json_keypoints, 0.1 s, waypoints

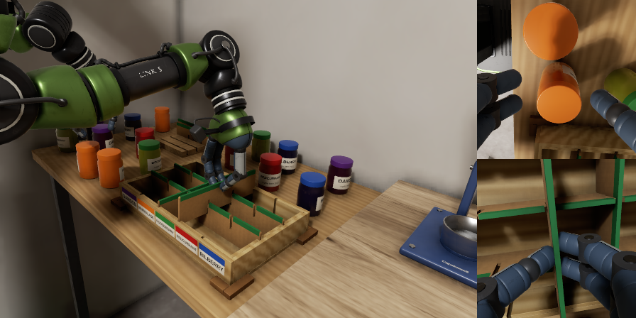R 369 -280 98, -4 12 -99, 0 99 12, 0, tips 0 -8 144, 12 7 146, -12 7 145. L 278 70 141, 0 1 -100, 100 1 0, 56, tips 0 37 145, 12 -36 146, -12 -36 147. Base. Camera -22 -689 380, 67 63 -38, 70 -71 5
{"right": {"points": [374.1, -295.1, 216.7, 368.8, -290.2, 96.5, 368.7, -270.3, 99.0], "thumb": [0.0, -7.5, 144.1], "index": [11.5, 7.1, 146.0], "middle": [-11.5, 7.1, 145.5]}, "left": {"points": [278.0, 69.7, 260.7, 316.4, 70.8, 140.8, 240.2, 69.9, 140.6], "thumb": [0.0, 37.1, 145.2], "index": [11.5, -36.5, 146.5], "middle": [-11.5, -35.8, 146.7]}, "base": [0.0, 0.0, 0.000]}

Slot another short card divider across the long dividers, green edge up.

{"right": {"points": [372.7, -295.0, 215.8, 368.8, -290.4, 95.5, 368.6, -270.4, 98.0], "thumb": [0.0, 14.5, 132.0], "index": [11.5, -14.8, 134.0], "middle": [-11.5, -12.7, 134.9]}, "left": {"points": [278.1, 69.9, 260.7, 316.6, 70.9, 140.8, 240.0, 70.1, 140.6], "thumb": [0.0, 37.0, 145.0], "index": [11.5, -36.7, 146.5], "middle": [-11.5, -36.8, 146.6]}, "base": [0.4, 0.8, 0.000]}
